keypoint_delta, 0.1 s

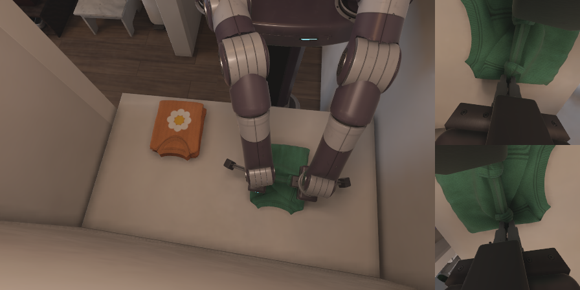R 51 861 196, 4 98 18, -19 18 -97, 8. L 187 860 169, 4 98 17, 18 -18 97, 8. Base. Camera 916, -9 94 34, 100 9 0

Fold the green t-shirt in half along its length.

R499503493498500498500499507 L498502491500500499502499508 B500500500
